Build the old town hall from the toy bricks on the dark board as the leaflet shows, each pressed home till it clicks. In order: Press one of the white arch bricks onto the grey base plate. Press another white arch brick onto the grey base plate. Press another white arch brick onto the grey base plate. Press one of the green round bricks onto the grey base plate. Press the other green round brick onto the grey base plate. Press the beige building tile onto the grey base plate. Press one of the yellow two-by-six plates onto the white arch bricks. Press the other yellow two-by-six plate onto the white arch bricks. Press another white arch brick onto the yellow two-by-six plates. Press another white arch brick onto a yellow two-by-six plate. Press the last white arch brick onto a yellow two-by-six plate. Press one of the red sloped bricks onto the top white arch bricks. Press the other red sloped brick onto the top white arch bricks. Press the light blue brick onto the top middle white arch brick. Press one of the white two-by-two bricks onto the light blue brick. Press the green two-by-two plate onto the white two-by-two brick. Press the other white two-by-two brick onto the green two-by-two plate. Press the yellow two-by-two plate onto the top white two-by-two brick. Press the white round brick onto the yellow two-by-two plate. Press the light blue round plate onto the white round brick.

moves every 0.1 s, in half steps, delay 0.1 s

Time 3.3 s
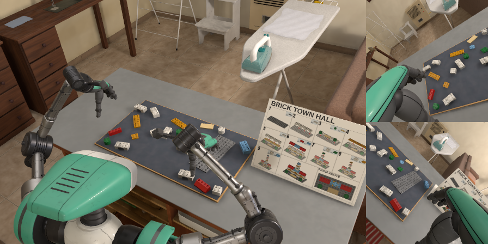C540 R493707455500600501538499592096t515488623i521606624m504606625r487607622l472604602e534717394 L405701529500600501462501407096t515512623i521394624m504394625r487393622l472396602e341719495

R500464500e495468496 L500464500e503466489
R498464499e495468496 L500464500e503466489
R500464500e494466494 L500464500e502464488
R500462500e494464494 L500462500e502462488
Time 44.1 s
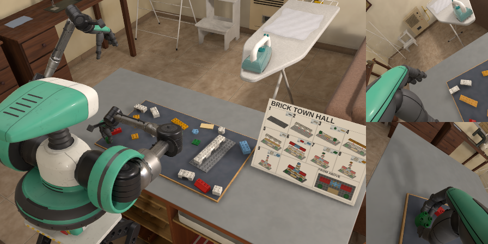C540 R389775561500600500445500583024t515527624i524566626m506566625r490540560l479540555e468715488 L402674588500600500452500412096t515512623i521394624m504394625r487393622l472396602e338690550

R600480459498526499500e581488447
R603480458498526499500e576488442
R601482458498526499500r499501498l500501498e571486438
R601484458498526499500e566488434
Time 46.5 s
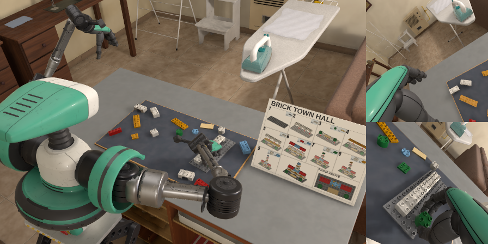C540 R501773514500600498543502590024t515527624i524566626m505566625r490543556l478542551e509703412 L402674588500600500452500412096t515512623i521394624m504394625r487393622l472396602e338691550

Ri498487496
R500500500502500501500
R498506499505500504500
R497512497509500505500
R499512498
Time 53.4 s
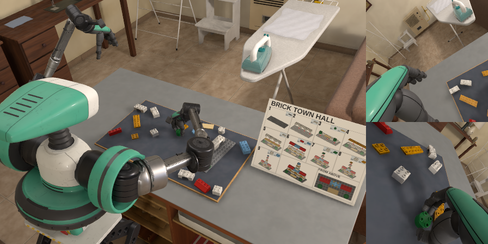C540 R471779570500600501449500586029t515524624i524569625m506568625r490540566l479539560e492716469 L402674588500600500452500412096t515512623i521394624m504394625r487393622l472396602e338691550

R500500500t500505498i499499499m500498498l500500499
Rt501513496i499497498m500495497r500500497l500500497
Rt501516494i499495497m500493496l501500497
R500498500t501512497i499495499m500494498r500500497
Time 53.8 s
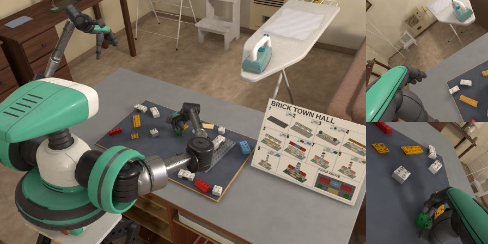C540 R471779570500600501449500586026t515526624i524567625m506567625r490540565l479539559e492716469 L402674588500600500452500412096t515512623i521394624m504394625r487393622l472396602e338691550

R505486497500504500500t501512497i499493499m499492498r500500497l501501497
R517474493500508500500
R539470481500520500500r500500497l500500498e528474471
R563472471500532500500m500492497r500500497l500500498
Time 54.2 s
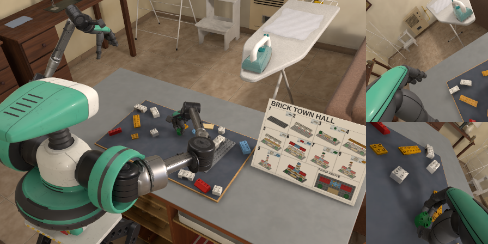C540 R472776569500600501452500587025t516526624i524567625m506566626r490540561l479540555e494714467 L402674588500600500452500412096t515512623i521394624m504394625r487393622l472396602e338691550

R581472462500540500500t500514497i499493498l500500498
R588476458498542501500t501516496i499492498m500491497r500501498l500501498
R592476459498544501500t501519495i499491497m500490496
R592478459498546499500r500501499l500501499e527476446
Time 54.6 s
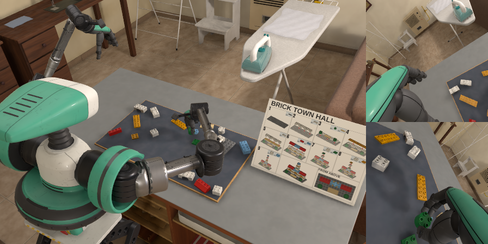C540 R488771562500600500476500597025t515526624i524566625m506566625r490540558l479540553e502709457 L402674588500600500452500412096t515512623i521394624m504394625r487393622l472396602e338690550

R593484457500548500500r499501499l500501499e524476449
R593488457500548500500
R593496457498546499500t501517495i499493498m500492497r500501499l500501499
R592504459498546499500t501515496i499494498m500493497r500501499
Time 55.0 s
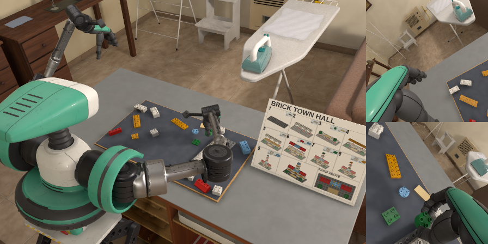C540 R507767553500600500511500599024t515526624i524566625m506566625r490541557l478541552e507705446 L402674588500600500452500412096t515512623i521394624m504394625r487393622l472396602e338690550

R579518466499540502500t500514497i499495499
R563526471500532500500t500515496i499494498r500502499
R539530483498520499500
R521528492498510499500
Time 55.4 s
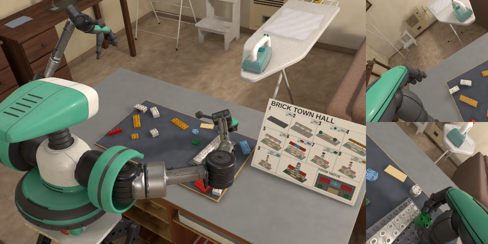C540 R524770545499600500539500592025t515526624i524566625m506566625r490542556l478542551e508706440 L402674588500600500452500412096t515512623i521394624m504394625r487393622l472396602e338690550

R507518498500504500500t501514496i499494499
hold
R498498499501500498500
hold
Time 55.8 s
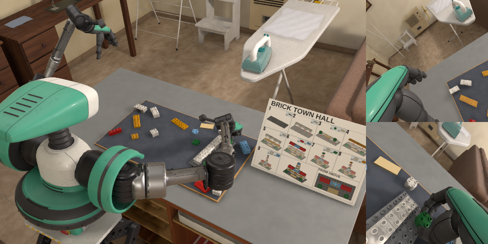C540 R527774544499600500543501590025t515526624i524566625m506566625r490543556l478542551e508707440 L402674588500600500452500412096t515512623i521394624m504394625r487393622l472396602e338690550

hold
R501504498502498501500
R503508497506494502500
R503510497
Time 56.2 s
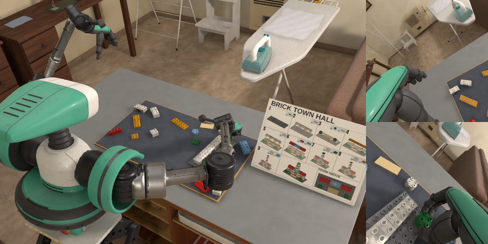C540 R527774544500600500543500590025t515526624i524566625m506566625r490543556l478542551e508707440 L402674588500600500452500412096t515512623i521394624m504394625r487393622l472396602e338690550

R501510498
hold
hold
R500500500
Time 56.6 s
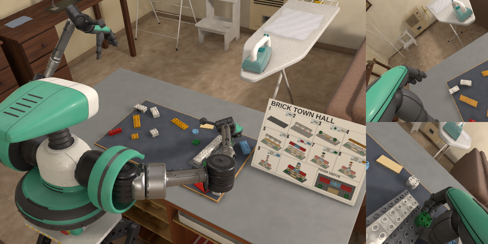C540 R527776544499600502541498591025t515526624i524566625m506566625r490543556l478542551e508708439 L402674588500600500452500412096t515512623i521394624m504394625r487393622l472396602e338690550

hold
R500502500t502517496i499492498m499491497
R500506500t502520494i499490497m499489496
R500512500
R500516500t503523493i498489497m500488496
R500518500t503526491i498488497m500487495
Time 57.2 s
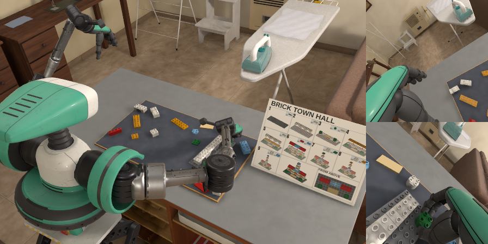C540 R527777544499600502541498591024t515526624i524565625m506565625r490543556l478542551e508708439 L402674588500600500452500412096t515512623i521394624m504394625r487393622l472396602e338690550

R500518500t503528490
R501516498i498488496
R501520498t503527491
hold
hold
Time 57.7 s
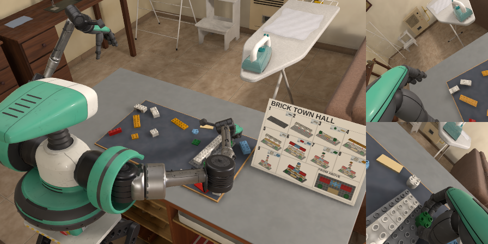C540 R527777544499600503541498591024t515527624i523565625m506565625r490543556l478542551e508709439 L401674588500600500452500412096t515512623i521394624m504394625r487393622l472396602e338690550

hold
R501512498500500500500t501514497i499494499m500493498
R501504498t500501500i500500501m500499500
R501504498t500499500i500501500m500501500
Rt500499500i500501500m500501500
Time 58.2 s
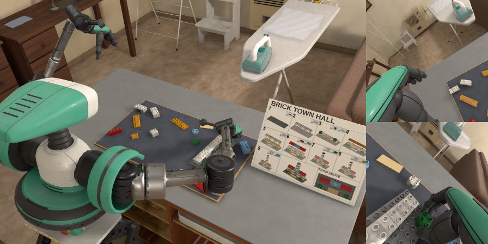C540 R527777544499600503541497591026t515525624i523566626m506566625r490543556l478542551e508709439 L402674588500600500452500412096t515512623i521394624m504394625r487393622l472396602e338691550

Rt500498500i500502500m500502500
Rt500498500i500502500m500503500
Rt500497500i500502500
hold
Rt500497500
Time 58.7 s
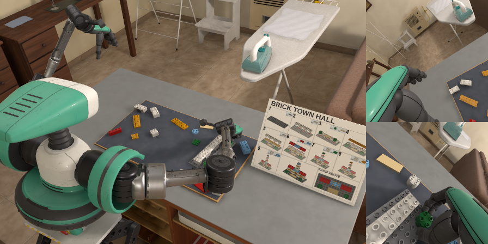C540 R527778544499600503541498591030t515524624i523569625m506570625r490543556l478542551e508709439 L402674588500600500452500412096t515512623i521394624m504394625r487393622l472396602e338690550

R501500498t500495500i500502500m500502500
R499488498t500492500i500504500m500505500r500499502l500499501
R498474501t500492501i500504500r500498506l501498505
R492462514500498500500t500497501i500503500r500498504l500498504
R484464526500496500500t500501500i500502500r500498506l500500504
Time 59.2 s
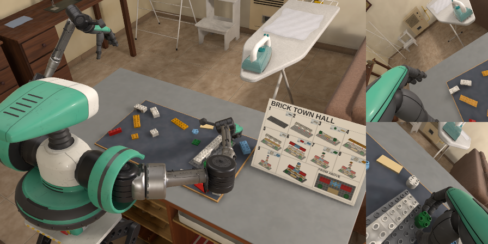C540 R527775544499600503541498591041t515517624i523573626m506574625r490542558l478541552e508708438 L402674588500600500452500412096t515512623i521394624m504394625r487393622l472396602e338690550

R480478532500496500500t500503500r500499505l500499504
R484494526l501499504
R489500515500498500500
Rr500500501
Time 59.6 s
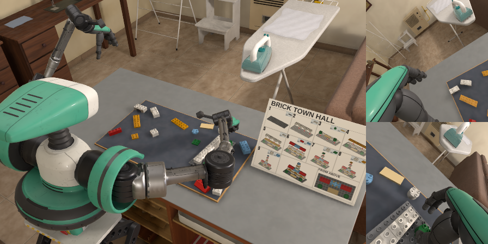C540 R523771549499600503539498592042t515518624i523575626m506575625r490540565l478539558e507707443 L402674588500600500452500412096t515512623i521394624m504394625r487393622l472396602e338690550

R500498500
hold
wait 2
Rt500499500i500502500
Rt500493501i499509501m500492497
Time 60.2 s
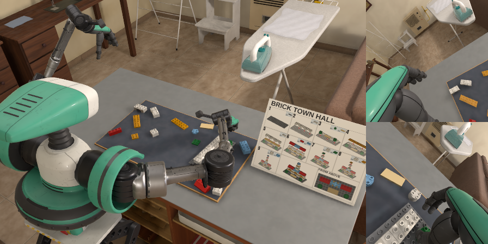C540 R523771550499600503538498592041t515519624i523575626m506575625r490540566l479539559e507707443 L402674588500600500452500412096t515512623i521394624m504394625r487393622l472396602e338690550

Rt500482501i496520501m499478480
Rt500474500i494522500m500471461
Rt500477498i494518498m501480456
Ri495511497m501491475
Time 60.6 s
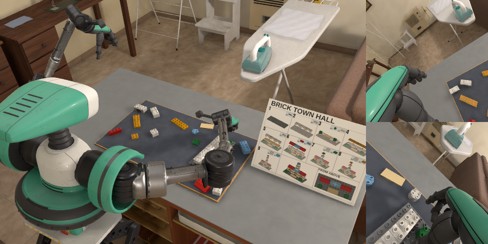C540 R523771550499600503538498592061t515496625i519598626m505547595r490540566l479539559e507707443 L402674588500600500452500412096t515512623i521394624m504394625r487393622l472396602e338690550

Rm500499489
Rm500500496
hold
R498496501t500509501i500494501
